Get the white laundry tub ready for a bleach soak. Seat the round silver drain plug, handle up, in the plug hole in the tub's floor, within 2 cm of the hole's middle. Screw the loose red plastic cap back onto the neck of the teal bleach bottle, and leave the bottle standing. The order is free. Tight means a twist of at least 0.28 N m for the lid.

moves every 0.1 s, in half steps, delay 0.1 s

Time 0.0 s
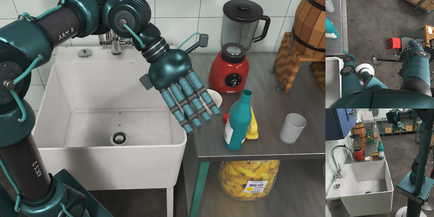C547 R523633374560572465499457410126t500424645i535574647m512574647r488574647l465574647

hold
R496502505499498502500t500503500i500496500m500496500r500496500l500496500
R489506513499494504500t500507500i500493500m500493500r500493500l500493500
R474514528496490509500t500510500i500490500m500490500r500490500l500490500
R458520546494484515500t500510499i500490499m500490499r500490499l500490499
R445528562493476519500t500509499i500490499m500490499r500490499l500490499
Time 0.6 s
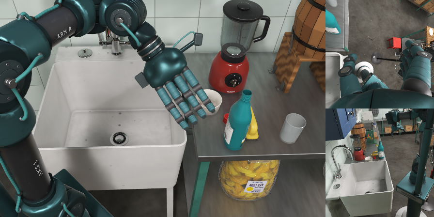C547 R517635380558574467509455411112t500433645i535563647m512563647r488563647l465563647

R434534575493468523500t500508500i500490500m500490500r500490500l500490500
R427538583492464525500t500507499i500489500m500489500r500489500l500489500
R426538585492464525500t500507499i500489500m500489500r500489500l500489500
R426538585493464523500t500507499i500488500m500488500r500488500l500488500
R423540588496462522500t500508500i500488500m500488500r500488500l500488500
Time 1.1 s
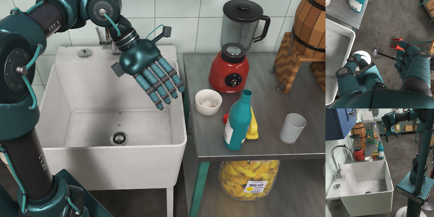C547 R498645402551584479545453424086t500443644i535547646m512547646r488547646l465547646

R423540586496460522500t500509500i500488500m500488500r500488500l500488500
R423538586496460522500t500510500i500488500m500488500r500488500l500488500
R423540588498460521500t500511500i500488500m500488500r500488500l500488500
R425540587499460519500t500512500i500488500m500488500r500488500l500488500
R425538587500458517500t500511500i500494500m500494500r500494500l500494500
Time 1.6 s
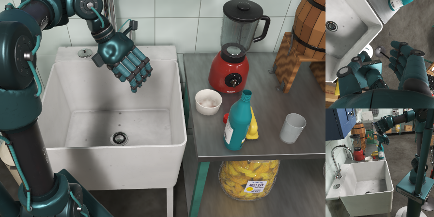C547 R477656425541591492576461448058t500454645i535530647m512530647r488530647l465530647

R423538588502456518500t500511500i500495500m500495500r500495500l500495500
R423538586502458516500t500511500i500496500m500496500r500496500l500496500
R423540586503458514500t500512500i500497500m500497500r500497500l500497500
R423540588506456513500t500512500
R425538587506456511500t500504499i500498500m500498500r500498500l500498500
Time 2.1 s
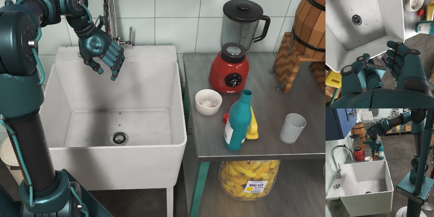C547 R456667449529595506594472483038t500468645i535524647m512524647r488524647l465524647

R425538587505456510500t500513497i500494499m500494499r500494499l500494499
R424540588505454509500t500503500i500499500m500499500r500499500l500499500
R427540592505450509500t500504499
R431540593504446506500t500500501i500503501m500503501r500503501l500503501
R436542597501438503500i500502500m500502500r500502500l500502500
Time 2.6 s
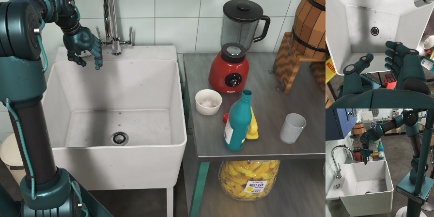C547 R436678473518597518594478525030t500474644i535522646m512522647r488522647l465522647

R439540601498432499500
R445540603498428499500
R446542604499424497500
R448542604500424496500
R447542602500424494500
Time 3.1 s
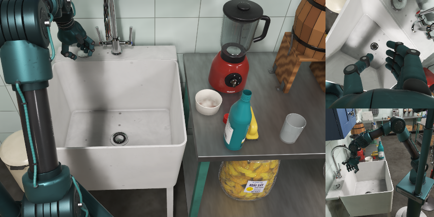C547 R420689500506597523558478579031t500474644i535523646m512523646r488523646l465523646

R454540600502428494500
R462538597504436495500
R475534591504446495500
R487532583505456493500
R497528572504466495500
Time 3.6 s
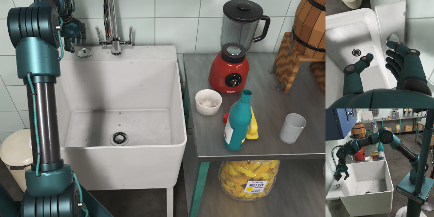C547 R411699525498597525506475597031t500474644i535523646m512523646r488523646l465523646

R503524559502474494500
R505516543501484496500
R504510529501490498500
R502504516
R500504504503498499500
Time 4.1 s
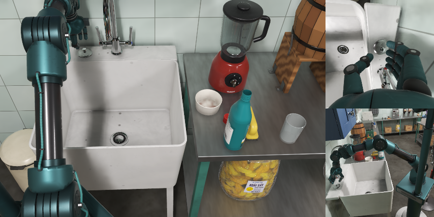C547 R412703535497597525491475596031t500474644i535523646m512523646r488523646l465523646

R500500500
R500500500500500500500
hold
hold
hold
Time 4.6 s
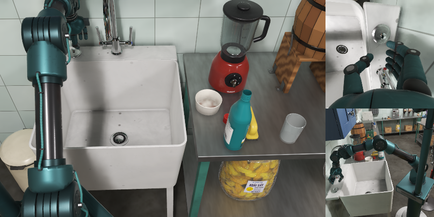C547 R412703536497597526491474596031t500474644i535523646m512523646r488523646l465523646

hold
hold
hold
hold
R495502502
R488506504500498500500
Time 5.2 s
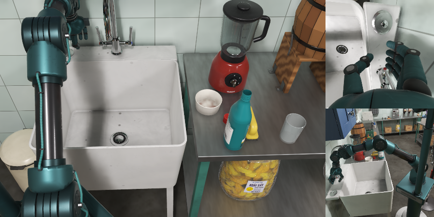C547 R412703536497597526491474596031t500474644i535523646m512523646r488523646l465523646

R474514505500494500500
R467520508500494500500
R461528513500494500500
R462532515500494500500
R468534515500494500500
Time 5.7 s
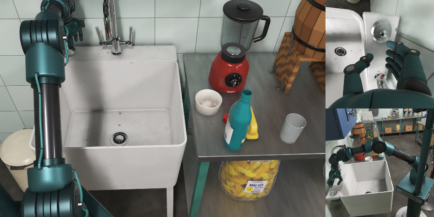C547 R404708538496597525486474596031t500474644i535523646m512523646r488523646l465523646

R480532513
R489530511
R494526509
R498522506
R501516503
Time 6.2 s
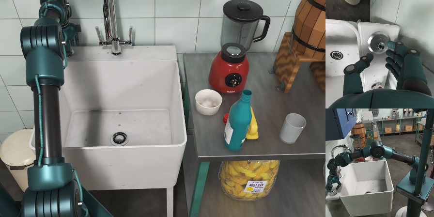C547 R400717541496597525484474595031t500474644i535523646m512523646r488523646l465523646

R502508501
R500506500
hold
hold
hold
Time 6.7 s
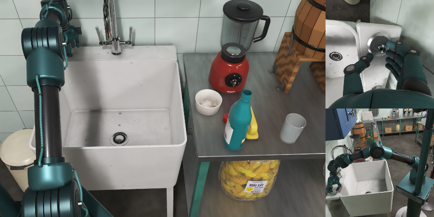C547 R400718541496597525484474595031t500474644i535523646m512523646r488523646l465523646

R497498501
R493496502
R485496500500498500500
R478496500
R477500499500496500500
R481504499
